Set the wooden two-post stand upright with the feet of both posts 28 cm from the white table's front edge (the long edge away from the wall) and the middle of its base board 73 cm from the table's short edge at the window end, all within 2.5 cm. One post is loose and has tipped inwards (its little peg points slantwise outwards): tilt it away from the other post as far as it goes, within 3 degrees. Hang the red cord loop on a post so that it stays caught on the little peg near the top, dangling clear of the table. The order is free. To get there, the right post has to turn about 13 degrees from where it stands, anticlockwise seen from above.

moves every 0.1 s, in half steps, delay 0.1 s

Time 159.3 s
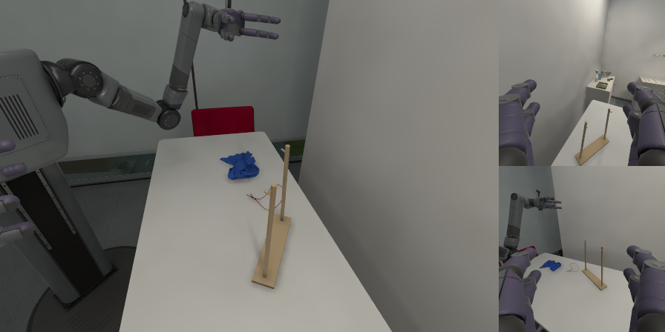C534 R414553317576507565565501424151t522413676i522587676m478587676r478413676e307629312 L504511458561507421421499439151t522588676i522412676m478412676r478588676e408599500

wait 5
L500500500
hold
hold
hold
L500502500t500499500i500501500m500501500r500499500
L499516497503498504500t500491500i500509500m500509500r500491500
L500536496507494508500t500488500i500512500m500512500r500488500
L499560493511490514500t500489500i500511500m500511500r500489500
L501582489513488520500t500492500i500511500m500511500r500489500
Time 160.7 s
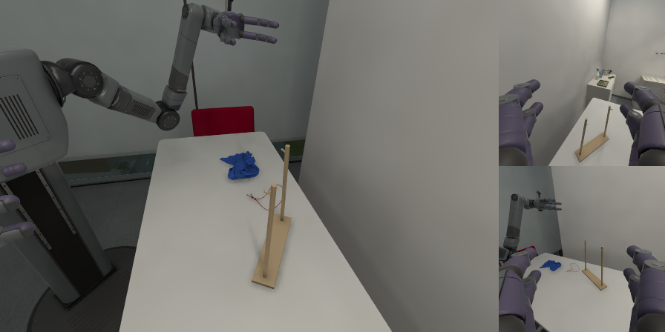C534 R414553317576507565565501424151t522413676i522587676m478587676r478413676e307629312 L504515458562511422422498437140t522579676i522421676m478421676r478579676e406600500

L502596487515486523500t500495500i500511500m500511500r500489500
L502602487517486524500t500495500i500511500m500511500r500489500
L502606487519486525500t500494500i500511500m500511500r500489500e455512511
L502608487519486525500t500493500i500511500m500511500r500489500e453508515
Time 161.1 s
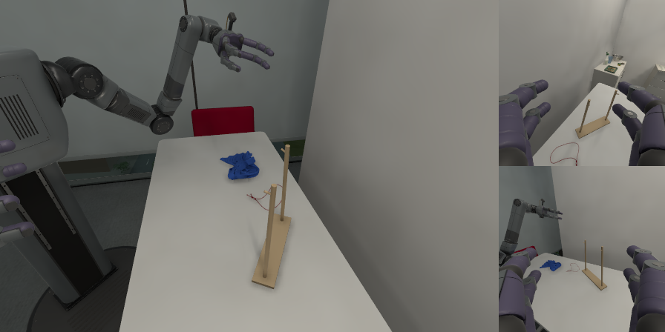C534 R414553317576507565565501424151t522413676i522587676m478587676r478413676e307629312 L505536455566529431429493429117t522570676i522434676m478434676r478566676e398605500

L502606487517484524500t500492500i500511500m500511500r500489500e457504515
L503606486516484526500t500492500i500512500m500512500r500488500
L503606486518484527500t500491500i500512498m500512498r500488498
L504606487519484525500t500491499i500512492m500512492r500488492
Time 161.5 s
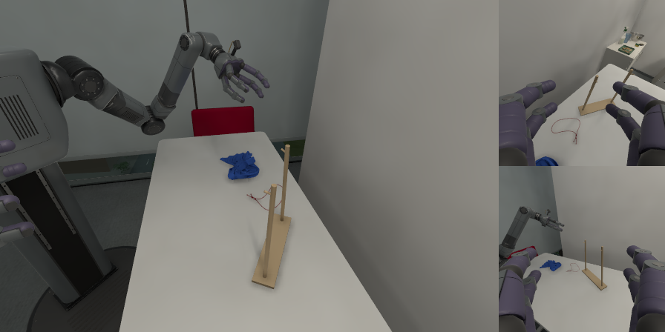C534 R414553317576507565565501424151t522413676i522587676m478587676r478413676e307629312 L505561453566550444440491421095t522561676i522447676m478447676r478553676e388607502

L503604486519486525500t500491500i500512486m500512486r500488486
L503604486519486525500t500491500i500512483m500512483r500488483e487480523
L504606487517484524500t500488492i500511487m500511487r500489487e493476523
L504608487517484524500t500488487i500510493m500510493r500490493e501476521
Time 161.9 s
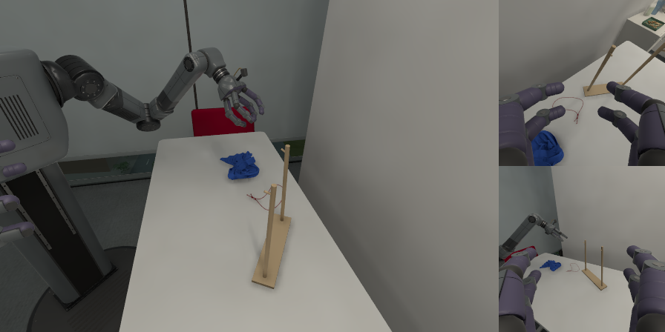C534 R414553317576507565565501424151t522413676i522587676m478587676r478413676e307629312 L506585450560569460451492413066t522550676i522464663m478464663r478536663e384604506

L504608487517486524500t500488483i500509498m500509498r500491498e510476516
L506608487515486523500t500489487i500505500m500505500r500495500e515476514
L508606488513488520500t500491493i500505500m500505500r500495500e519478511
L510606489512490517500t500493497e522480509
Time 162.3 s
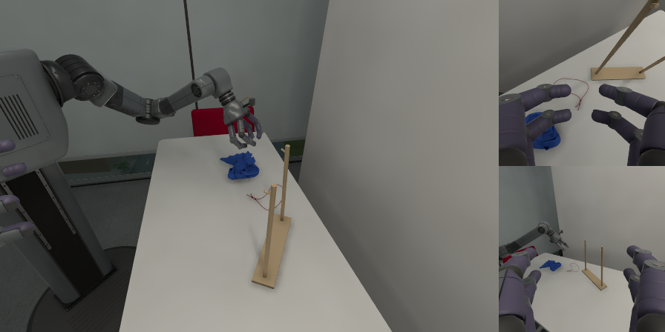C534 R414553317576507565565501424151t522413676i522587676m478587676r478413676e307629312 L507609448550583476463495407039t522533659i522475656m478475656r478525656e386599510

L512608490511490514500t500493499
L514608489508492511500t500497499i500502499m500502499r500498499
L516608490505496507500t500492497i500511495m500511495r500489495e518496495
L520604492503498504500t500500499i500502499m500502499r500498499e514500494
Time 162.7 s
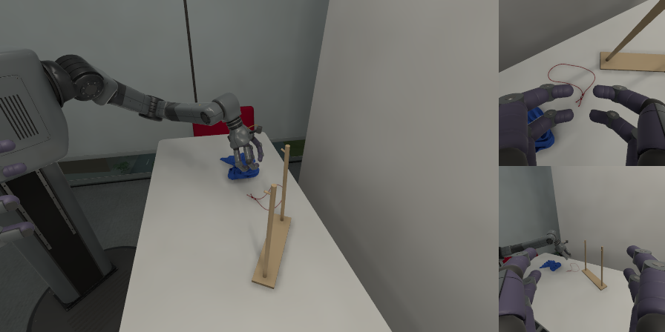C534 R414553317576507565565501424151t522413676i522587676m478587676r478413676e307629312 L509634446542590486470499405027t522525656i522478656m478478656r478522656e391596511

L520598492t500494498i500509497m500509497r500491497e512508490
L520586492t500500502i500495503m500495503r500505503e508514488
L516564494t500500502e505514489
L511540496e502510492
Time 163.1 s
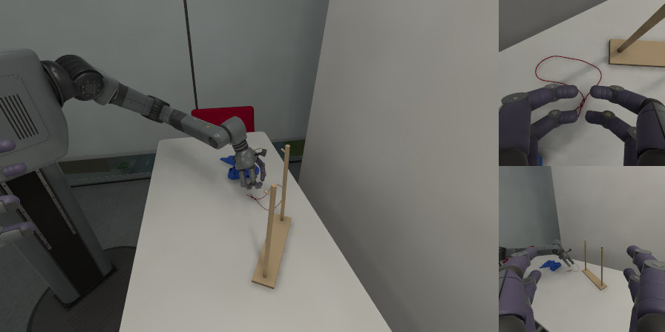C534 R414553317576507565565501424151t522413676i522587676m478587676r478413676e307629312 L513656445540591488471500404016t522520654i522485653m478485653r478515653e395597509

L504518497i500497501m500497501r500503501
hold
hold
L500500500
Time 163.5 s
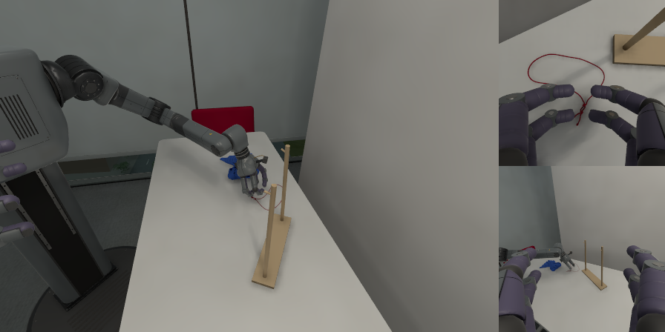C534 R414553317576507565565501424151t522413676i522587676m478587676r478413676e307629312 L515661444540591488471500404023t522522656i522479656m478479656r478521656e395598508

L500502500
L499510497500504500500
L499520497500508500500
L500532496500512500500
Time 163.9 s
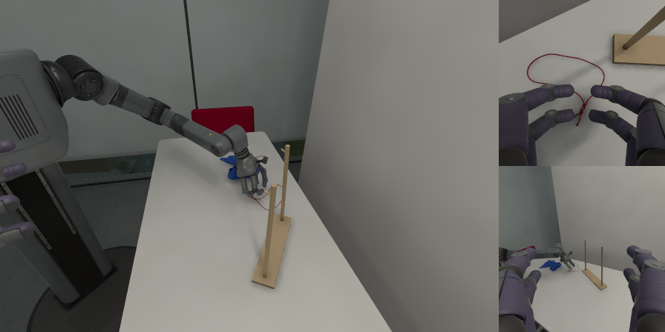C534 R414553317576507565565501424151t522413676i522587676m478587676r478413676e307629312 L515662444540591487470500405024t522522656i522479656m478479656r478521656e395598507

L498540495500512500500
L498536495500508500500
L499526497
L498518499
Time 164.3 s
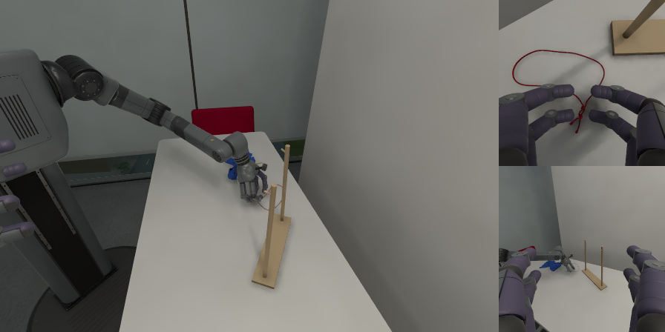C534 R415553317576507565565501424151t522413676i522587676m478587676r478413676e307629312 L515670443539591484462500407024t522522656i522479656m478479656r478521656e395599507

L500514500
hold
L500506500
Lm500499501r500501501
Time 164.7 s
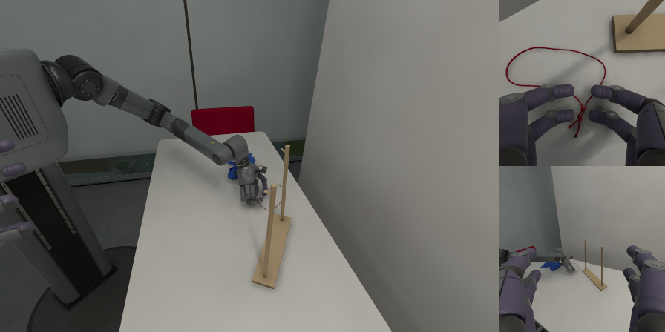C534 R414553317576507565565501424151t522413676i522587676m478587676r478413676e307629312 L514672443539591484462500407024t522522656i522479656m478479655r478521655e395600506

hold
Lt500494500i500504500m500503501r500497501
Li500505500m500504501r500496501
Li500505500m500504501r500496501
Lt500497500i500505500m500504501r500496501
Lt500497500i500505500m500504501r500496501
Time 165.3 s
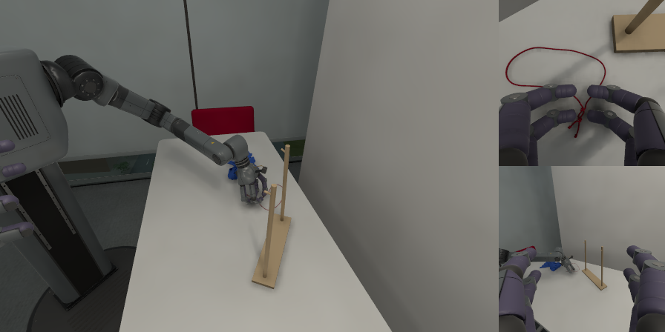C534 R414553317576507565565501424151t522413676i522587676m478587676r478413676e307629312 L515672443539591484462500407014t522516656i522483656m478483655r478517655e395600506

Lt500497500i500505500m500504501r500496501
Lt500497500i500505500m500505501r500495501
Lt500496500i500505500m500505501r500495501
Lt500496500i500505500m500505500r500495500
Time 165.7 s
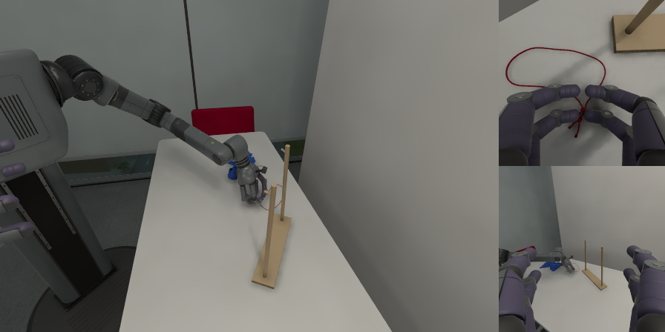C534 R414553317576507565565501424151t522413676i522587676m478587676r478413676e307629312 L515672443539591484462500407005t522513656i522489656m478487656r478513656e395600506

Lt500496500i500505500m500505500r500495500
L499504502t500496500i500505500m500505500r500495500
L499496502t500495499i500506499
L500486500t500495499m500506500r500498500e500490509
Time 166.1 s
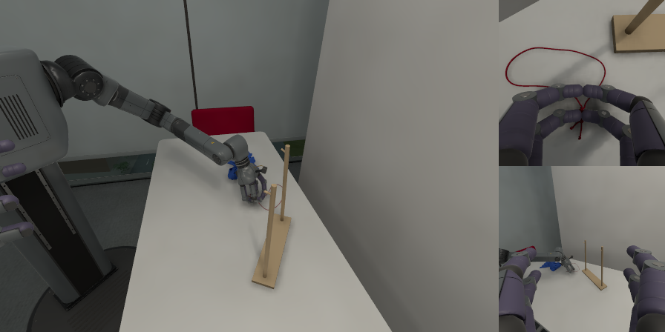C534 R414553317576507565565501424151t522413676i522587676m478587676r478413676e307629312 L514672443539591484462500407000t522509657i522493657m478491656r478509656e395600506

L500466500t500494499m500501499r500499499
L500448500t500494498i500505498
L498428499t500497497i500506497m500505497r500494497
R498500499 L500406500t500495495i500510494m500509495r500491495e505478513
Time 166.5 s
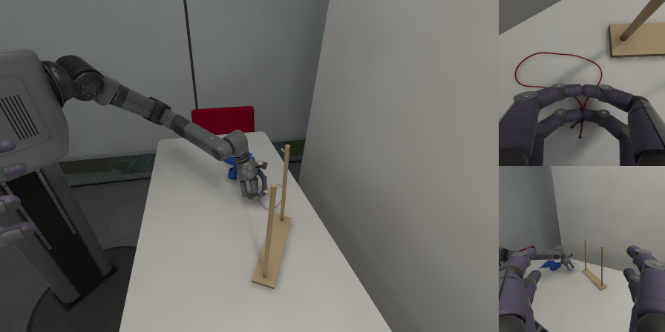C534 R415553317576507565565501424151t522413676i522587676m478587676r478413676e307629312 L514666443539591484462500407000t522507658i522493658m478492657r478509657e395598508

L503394499t500493493i500513491m500512493r500488493e511472514
L505392498500500500500t500492494i500513492m500512493r500488493e517474511
L512390495m500512493e526476506
L520390492500498500500e536474500
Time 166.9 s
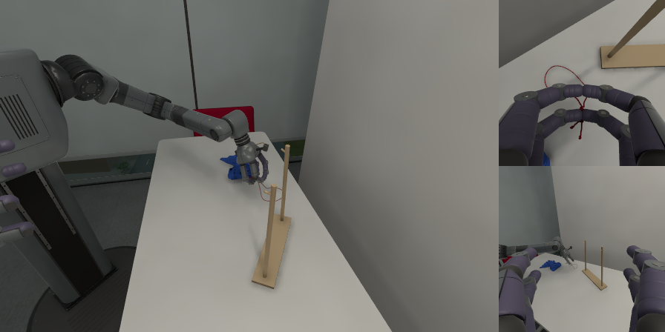C534 R414553317576507565565501424151t522413676i522587676m478587676r478413676e307629312 L515644443540590484462500407000t522507657i522494657m478493657r478508657e397593510

L528392489498496499500e546466498
L533394487499494497500
L537398484501494498500
L540400482499494497500
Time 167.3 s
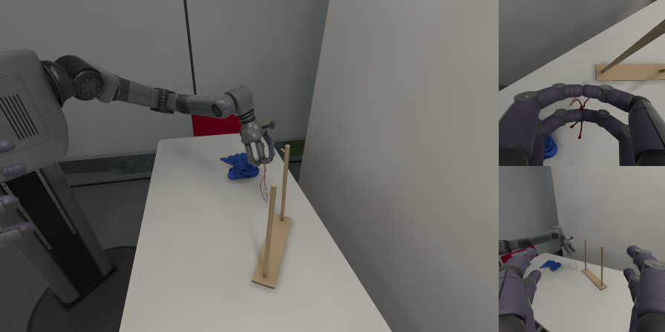C534 R414553317576507565565501424151t522413676i522587676m478587676r478413676e307629312 L520620441541590485465500406000t522507657i522494657m478493657r478508657e406586510

L545400482499494497500e556422498
L543406481499494497500e551408500
L533428487499494497500e536422500
L521456493e520442501
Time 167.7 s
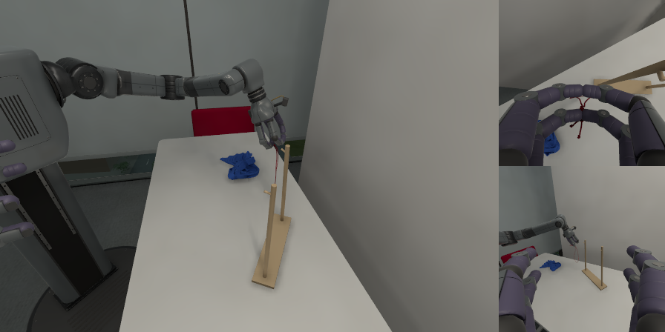C534 R414553317576507565565501424151t522413676i522587676m478587676r478413676e307629312 L530598436543589487469501405000t522507657i522494657m478493657r478508657e419569510

L514468494498498499500e510454503
L516468494e510468498
L516470494499498497500
L517468493499498497500
